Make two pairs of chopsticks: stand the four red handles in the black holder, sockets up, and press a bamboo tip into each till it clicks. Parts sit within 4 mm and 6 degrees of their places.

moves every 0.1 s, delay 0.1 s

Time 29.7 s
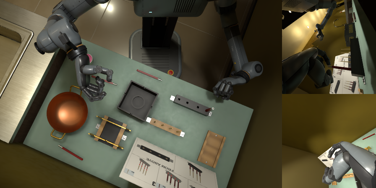C580 R473674284591505459460541418018t517521608i526567609m506543575r487541567e418729378 L592760288461522411578560481004t517469607i525440609m506456575r487459567e600750402

R486505507514511495500t501504498i500492496m500500497r500500498 L515496506513493510500e509491518
R488506506514512496500t500499500i500499500m500501500r500499500 L515495506513493511500
R489507506514512497500t500502501m500500501r500500501 L515495506513493511500
R490507506514511497500t500501501i500502502r500500501 L515495506513493510500
R491508506514511497500t500506498i499495498m500500499r500500499 L515495506513493510500
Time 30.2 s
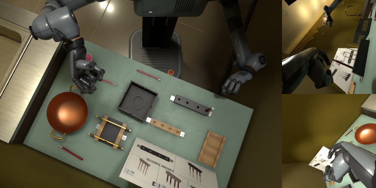C580 R465677287579512440448565445012t518525608i526564609m506544575r487540567e412721382 L601758292466539414563577510004t517469607i525440609m506456575r487459567e603745412

R493509506514512497500t500502500i500501500m500500499r500499500 L514495506513493510500
R494509505515512497500m500501500r500500501 L515496506514493510500
R495510505515512498500m500500501r500500501 L515496505514493510500
R496511505514512499500 L515495505513493510500
R497512504514512499500 L515495505513492510500
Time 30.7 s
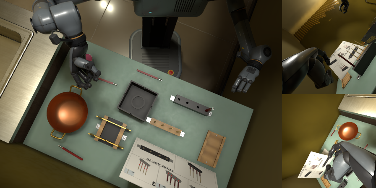C580 R461683290565526429443579477010t517528608i526565609m506544575r487540567e406710381 L609756295468554422545581538004t517469607i525440609m506456575r487459567e606741419

R498512504514512498500 L514495505512493509500
R498513505514513499500 L513496505511494508500
R499514504514513499500 L511497504509495506500
R500515504514512499500e492469496 L507498502506497505500
R500516504514512499500e493463498 L504499501503498503500
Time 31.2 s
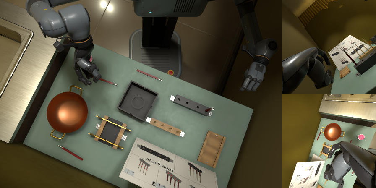C580 R460691292548544424444582512011t517527608i526565609m506544575r487540567e402696377 L615754297467564430529577557004t517469607i525440609m506456575r487459567e611735424

R501517504514513500500
R502517504513513500500
R502518504513513500500
R503519504513513500500
R503519504513513500500e503463491
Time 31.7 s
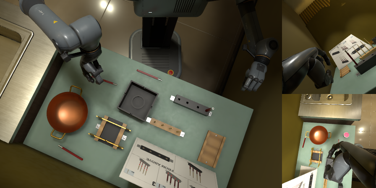C580 R460702294529563428451575545011t517527608i526565609m506544575r487540567e401677374 L616754298467564431527577558004t517469607i525440609m506456575r487459567e611735424

R502520504513514500500e505466488
R501521504512514499500e504487483
R502522504512514499500e502511475
R503524504512514500500e503519471
R502524503512514501500e504515474
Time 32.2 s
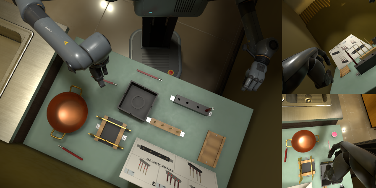C580 R460714297511578438468561572011t517527608i526565609m506544575r487540567e403673363 L615754298467564431527577558004t517469607i525440609m506456575r487459567e611735424

R503525504512514501500e504517477
R503525505512515500500e505513481
R502525506511515500500e504513485
R501526506511515500500e504511487
R501527505510515500500e505508488
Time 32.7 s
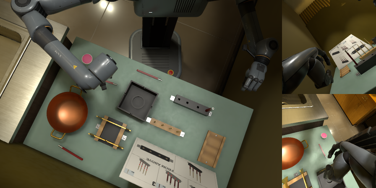C580 R461729300495590456490543590011t517527608i526565609m506544575r487540567e405680353 L616754298467564431528577558004t517469607i525440609m506456575r487459567e611735424

R501528505510516500500e504512491
R501528506510516500500e505515491
R500530506510516500500
R499529506509516500500
R499529507509516500500
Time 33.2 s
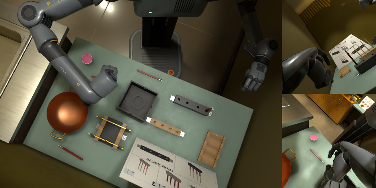C580 R461743303485596475516527595011t517527608i526565609m506544575r487540567e407686350 L616754298467564431528577558004t517469607i525440609m506456575r487459567e611735424

R499531507509516500500
R498532507508516500500
R497532507508516500500
R496531508507516500500
R496528507506514500500
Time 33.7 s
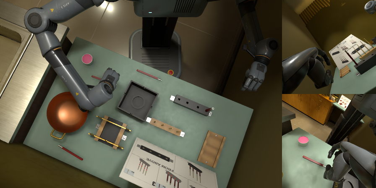C580 R459760308480598497544512589011t517527608i526565609m506544575r487540567e408695350 L616754298467564431528577558004t517469607i525440609m506456575r487459567e611735424

R497522506504511500500
R498516504503508500500
R498509503502505500500
R500504501
hold
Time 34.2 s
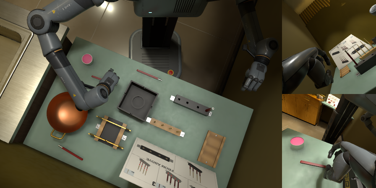C580 R458770311480598507558507581011t517527608i526565609m506544575r487540567e408700352 L616754298467564431528577558004t517469607i525440609m506456575r487459567e611735424

hold
hold
R500511502500501499500
R500522503500502499500
R501528504500503500500
R501529504
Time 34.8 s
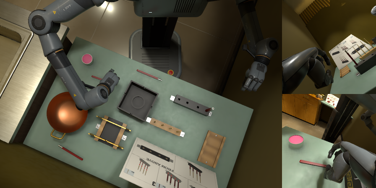C580 R458776312481598507560506580011t517527608i526565609m506544575r487540567e409703352 L616754298467564431527577558004t517469607i525440609m506456575r487459567e611735424

R501525502500501499500
R500518501
R500513500
R500511500
R500506500
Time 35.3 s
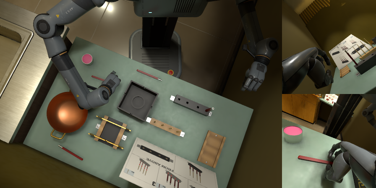C580 R458787313481598508561505579011t517527608i526565609m506544575r487540567e411707352 L616754298467564431528577558004t517469607i525440609m506456575r487459567e611735424

R500502500
hold
hold
R501502500
R500503500
R500502500
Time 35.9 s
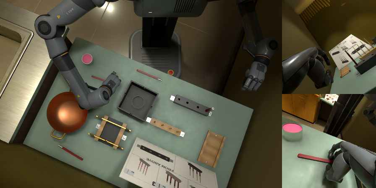C580 R458789313481598507561506579010t517527608i526565609m506544575r487540567e411708352 L616754298467564431528577558004t517469607i525440609m506456575r487459567e611735424

hold
R500501500
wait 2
Ri500500501
Rt500503500i500498501
Rt500505500i500496501
Ri500495500
Ri500495500
Ri500495500
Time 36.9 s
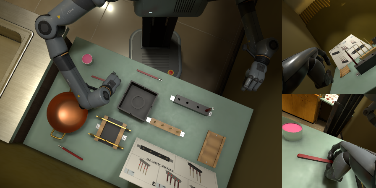C580 R459789313481598507561506579004t518532608i525561609m506544575r487540567e411708352 L616754298467564431527577558004t517469607i525440609m506456575r487459567e611735424

Ri500495500
Rt500502500i500495500
Rt500503500i500495500
Rt500504500i500495500
Rt500501499i500499499
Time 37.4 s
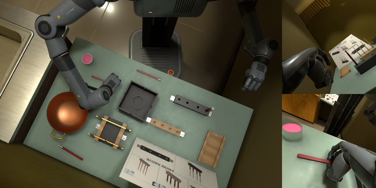C580 R459789313481598507561506579000t518533608i525555609m506544575r487540567e411708352 L616754298467564431527577558004t517469607i525440609m506456575r487459567e611735424

Rt500503498i500498498m500500498r500500498
Rt501505497i500496496m500500497r500500497
hold
R500498500t501506498i500494497m500500497r500500497
R500495500m500500497r500500497
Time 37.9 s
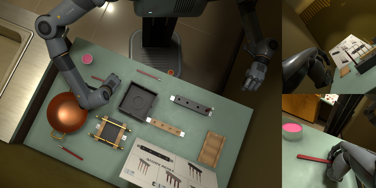C580 R458789313481598507561506579000t517534607i525555608m506544572r487540564e411708352 L616754298467564431527577558004t517469607i525440609m506456575r487459567e611735424

R500493500t501503499i500496498m500500497r500500497
R500491500t500502500i500498499m500500497r500500497
R499489500m500500497r500501498
R499489500
R500490500
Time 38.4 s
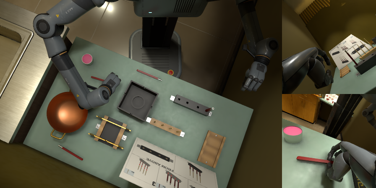C580 R458784313481598507561506579000t517534607i525555609m506544568r487541560e410705353 L616754298467564431528577558004t517469607i525440609m506456575r487459567e611735424

R500491500
R500495500
R500498500
hold
R500500500
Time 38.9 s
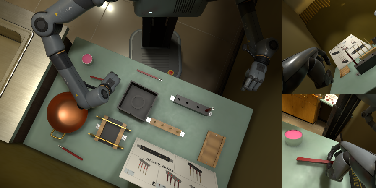C580 R458781313481598507561506579000t517534608i525555609m506544567r487541560e409704353 L616754298467564431528577558004t517469607i525440609m506456575r487459567e611735424

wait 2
R498495502498501497500
R497490505496503493500
R495485507495505490500
R494482508494506487500
R496479507493506485500t501502499i500497499
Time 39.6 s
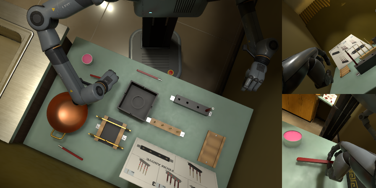C580 R457777315493600502566503575000t517534608i525555609m506544567r487541560e404697362 L616754298467564431527577558004t517469607i525440609m506456575r487459567e611735424

R499478505493507485500t502503498i500496498r500501500
R502477502494508485500t502504498m500500499r500501499
R504476499494508485500i500495497m500501498r500501498
R508476496494508485500t501505498r500501498
R511476494494509485500t501506498i500494497m500501498r500501498
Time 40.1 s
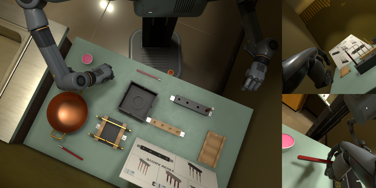C580 R459764315520597488575492566000t518534607i525554609m506545566r487542558e400684374 L616754298467564431528577558004t517469607i525440609m506456575r487459567e611735424

R515476491494510485500
R518475489494511486500r500500499
R522474486495512486500m500500499
R526474484495512486500e500502508
R529475481495512487500e499512507
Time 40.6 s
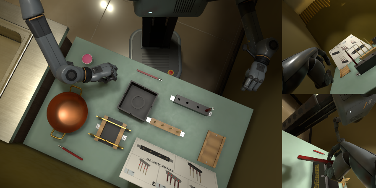C580 R470750309541587472583477551000t518534607i525554609m506545564r486543557e400679379 L616754298467564431527577558004t517469607i525440609m506456575r487459567e611735424

R532475479495513488500
R536475477495514489500
R538476476496513490500
R539478475496513491500
R540480475496513492500
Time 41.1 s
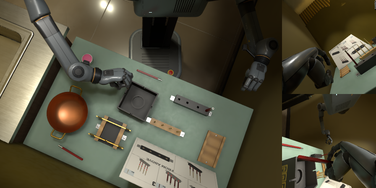C580 R486737297548576456587465534000t518534607i525554609m506545564r486543557e400687379 L615754298467564431528577558004t517469607i525440609m506456575r487459567e611735424

R542482475496513493500
R543483476496514493500
R545485476497514494500
R545487476497514496500
R546489478496514497500
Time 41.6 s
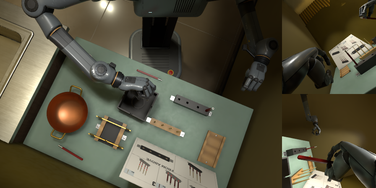C580 R509728283544567440588455514000t518534607i525554609m506545563r486543557e404698366 L615754298467564431528577558004t517469607i525440609m506456575r487459567e611735424

R546490480496513497500
R547493481496514499500e524483441
R548496481496516500500e533490440
R549502484495517502500
R549506487494517504500
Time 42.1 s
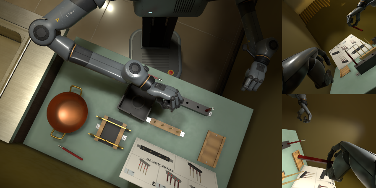C580 R536723270525560424587452491000t518534607i525554609m506545563r486543557e421694330 L616754298467564431528577558004t517469607i525440609m506456575r487459567e611735424

R547510492493516506500
R544514496493516506500e563521464
R539518502493516507500
R535522507492515508500
R531526513491514509500
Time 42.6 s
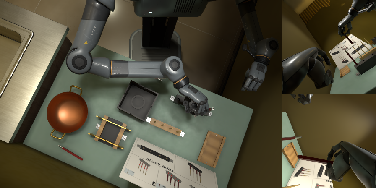C580 R557730267495552415586459469000t518534607i525554609m506545563r486543557e453706314 L616754298467564431527577558004t517469607i525440609m506456575r487459567e611735424

R527530517491513510500
R520530520492512510500e550520504
R515527520492510509500
R510521516494507507500
R506515511497504505500
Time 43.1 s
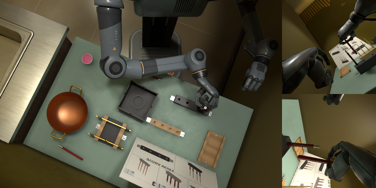C580 R568745276468535412584467457000t518534607i525554609m506545563r486543557e477717316 L616754298467564431527577558004t517469607i525440609m506456575r487459567e611735424

R502508506498502503500t501505499
R501503503t500503499i500496498
Rt500502499i500497498m500499501r500500501
Rm500499502r500499502
Rm500499503
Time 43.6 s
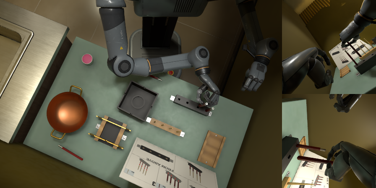C580 R569748278464531412584469455000t517534608i525554609m506545564r486543557e479719317 L616754298467564431528577558004t517469607i525440609m506456575r487459567e611735424

Rr500499502
hold
hold
R500504500498500500500
R501508501497500501500
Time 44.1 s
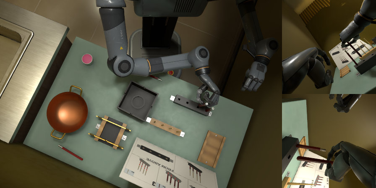C580 R569748278464530412584468455000t517534607i525554609m506544567r487542559e480719318 L616754298467564431527577558004t517469607i525440609m506456575r487459567e611735424

R501510501496500501500
R500509500497500501500
R500507500498500501500
R500506500
R500506500
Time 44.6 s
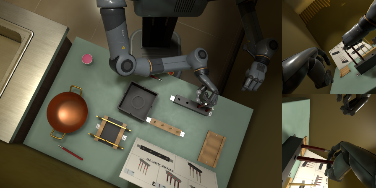C580 R569753278464526410584468457000t517534607i525554609m506544567r487542559e481720319 L616754298467564431527577558004t517469607i525440609m506456575r487459567e611735424

R500505500
R500505500
R500505500
hold
R499501500
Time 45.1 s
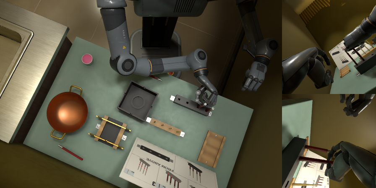C580 R569755278464526410584468457000t517534607i525554609m506544567r487542559e482721320 L616754298467564431527577558004t517469607i525440609m506456575r487459567e611735424

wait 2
R500500500
hold
R500501500
R500505500
R500509500e502500500
R500511500
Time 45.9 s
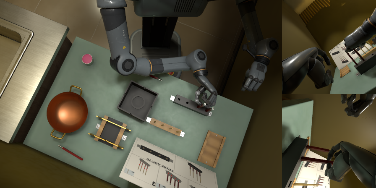C580 R569757278464526410584468457000t517534607i525554609m506544567r487542559e482722320 L616754298467564431527577558004t517469607i525440609m506456575r487459567e611735424

R500510500
R500510501
R500509501m500500501
R499506500t500501500i500499500
Rt500499500i500501500m500500499
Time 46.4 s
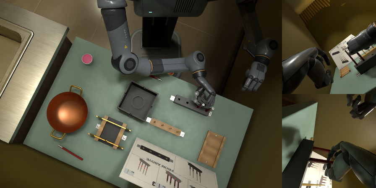C580 R569762278464525410584468457000t517534607i525554609m506544567r487542559e483723321 L616754298467564431528577558004t517469607i525440609m506456575r487459567e611735424

Rt500498500m500500499
Rt500497500i500502500
Rt500497500i500503500
R500499500
Rt501500500i500504500m500500504r500499503
Rt500502500m500500506r500499505
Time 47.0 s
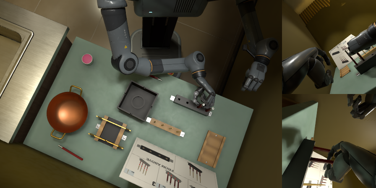C580 R569762278464526410584468457004t517530607i525558609m506544566r487541559e483723321 L616754298467564431527577558004t517469607i525440609m506456575r487459567e611735424

R499500501m500500506r500499505
R498500501t500501500m500500505r500500504
hold
Rr500500502
Rm500500501
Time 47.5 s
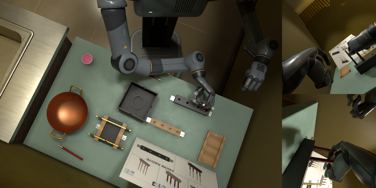C580 R568762278464526410584468457004t517532607i525560609m506544574r487541566e483723321 L616754298467564431528577558004t517469607i525440609m506456575r487459567e611735424

hold
hold
R503497510
R507494519t500497500i500503500
R507492523t500496500i500505500
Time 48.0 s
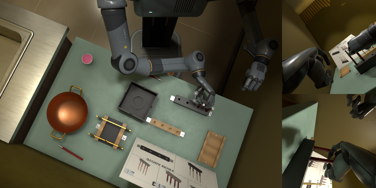C580 R569761281464526410584468457004t517532607i525560609m506544575r487540567e484724322 L616754297467564431528577558004t517469607i525440609m506456575r487459567e611735424

R502490522502501499500
R486486512505503497500e488498496
R469482500508504496500
R458479493509506495500
R453478492510508494500
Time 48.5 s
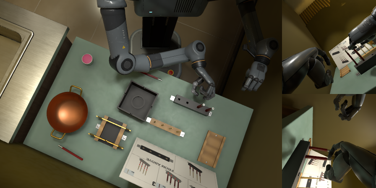C580 R565756288462533414582468452010t517528607i526565609m506544575r487540567e478724321 L616754298467564430527577558004t517469607i525440609m506456575r487459567e611735424

R452478491510508494500e457492499
R452479490510509494500e457490501
R453480489510510494500e459491504
R452481487510510494500e460492508
R452482486510510495500e461491510
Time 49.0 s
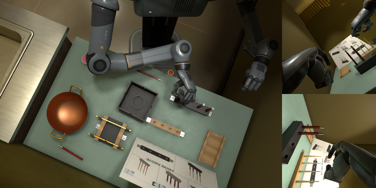C580 R536744282455556431568471432010t517528607i526565609m506544575r487540567e450719322 L616754298467564431527577558004t517469607i525440609m506456575r487459567e611735424

R452484486509511495500e464490512
R452485485509512494500e466490514
R452486483508513494500e469489514
R452488482508514495500e472489514
R452490481508514495500e475489515
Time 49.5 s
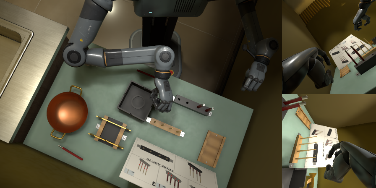C580 R509736274449572452548478415010t517528607i526565609m506544575r487540567e431713329 L616754298467564431527577558004t517469607i525440609m506456575r487459567e611735424

R453493480507514494500e477489515
R452495479506515494500e479489514
R452497478505516494500e482490513
R453500477505516493500
R454503476504516493500
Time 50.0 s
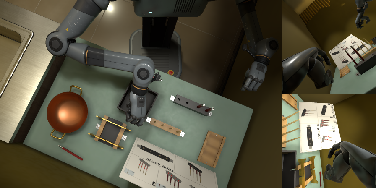C580 R483734264449583477520485403010t517528607i526565609m506544575r487540567e420707337 L616754298467564431527577558004t517469607i525440609m506456575r487459567e611735424

R454505476503516493500
R455507477502517493500
R456510477502517493500e495497505
R458513477501516492500
R459515477499516492500
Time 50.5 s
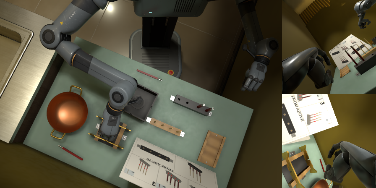C580 R458738252457590497487491401010t517528607i526565609m506544575r487540567e417706341 L616754298467564431528577558004t517469607i525440609m506456575r487459567e611735424

R459518478499516492500
R460519478498516492500
R461521479497516491500
R463524480497515490500
R463526480497515490500e505505497
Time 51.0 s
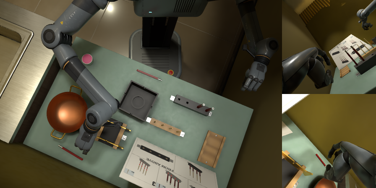C580 R437749240474596506456493410010t517528607i526565609m506544575r487540567e419710340 L616754298467564431527577558004t517469607i525440609m506456575r487459567e611735424

R463527481496515490500
R464528482495514490500
R466530483495513490500
R469528485495512491500
R474525487495510492500
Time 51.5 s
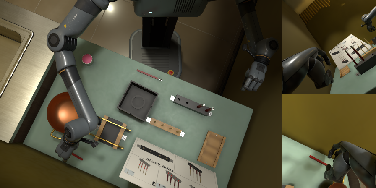C580 R420763231493600504435498424010t517528607i526565609m506544575r487540567e423713338 L616754298467564431528577558004t517469607i525440609m506456575r487459567e611735424

R482519490495507494500
R488512494497505496500
R494506497
R499502499499501500500
hold
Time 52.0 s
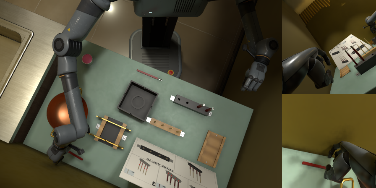C580 R410772226503600499426502433010t517528607i526565609m506544575r487540567e427715335 L616754298467564431528577558004t517469607i525440609m506456575r487459567e611735424

hold
hold
R500510499
R500521498500499500500
R501528498
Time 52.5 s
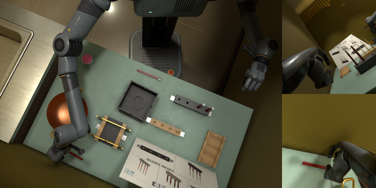C580 R411775226503600499426502433010t517528607i526565609m506544575r487540567e429716334 L616754298467564431528577558004t517469607i525440609m506456575r487459567e611735424

R500528498499499500500
R500524499
R500518500
R500513500
R500510500
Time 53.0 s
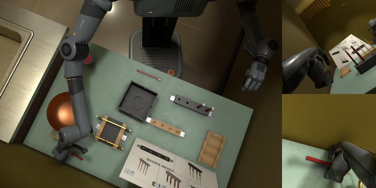C580 R411788226503600498427501432010t517528607i526565609m506544575r487540567e434720332 L616754298467564431528577558004t517469607i525440609m506456575r487459567e611735424

R500506500
hold
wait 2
R500503501t500499501
R500502501t501502501i500498501
Rt500504501i499496501
